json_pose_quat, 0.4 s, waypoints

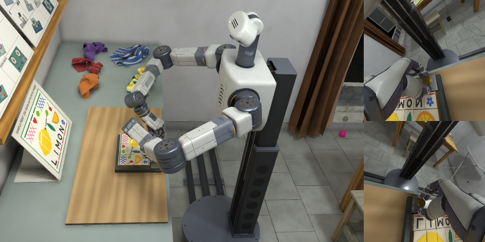R 394 -85 860, -1 1 -100, -93 37 1, 26, tips 15 26 124, 23 67 125, 6 67 125, -10 41 60, -22 41 55. L 396 85 858, 0 1 -100, 96 27 0, 26, tips 15 -27 124, 24 -68 125, 7 -68 125, -10 -40 65, -22 -39 59. Base. Camera 471 1316 2029, -11 -79 -61, -99 8 7
{"right": {"position": [0.394, -0.085, 0.860], "rotation": [0.000, 0.561, -0.828, -0.005], "gripper": 0.026, "thumb": [0.015, 0.026, 0.124], "index": [0.023, 0.067, 0.125], "middle": [0.006, 0.067, 0.125], "ring": [-0.010, 0.041, 0.060], "little": [-0.022, 0.041, 0.055]}, "left": {"position": [0.396, 0.085, 0.858], "rotation": [0.004, -0.606, -0.795, -0.003], "gripper": 0.026, "thumb": [0.015, -0.027, 0.124], "index": [0.024, -0.068, 0.125], "middle": [0.007, -0.068, 0.125], "ring": [-0.010, -0.040, 0.065], "little": [-0.022, -0.039, 0.059]}, "base": [0.000, 0.000, 0.000]}

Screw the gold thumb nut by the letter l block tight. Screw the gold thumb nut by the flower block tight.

{"right": {"rotation": [-0.001, 0.853, -0.522, -0.001], "gripper": 0.027, "thumb": [0.015, 0.027, 0.124], "middle": [0.006, 0.068, 0.125], "ring": [-0.010, 0.040, 0.064], "little": [-0.021, 0.040, 0.058]}, "left": {"position": [0.395, 0.086, 0.858], "rotation": [-0.001, -0.226, -0.974, -0.001], "thumb": [0.014, -0.027, 0.124], "index": [0.024, -0.067, 0.125], "middle": [0.007, -0.067, 0.125], "ring": [-0.010, -0.040, 0.066], "little": [-0.021, -0.039, 0.058]}}
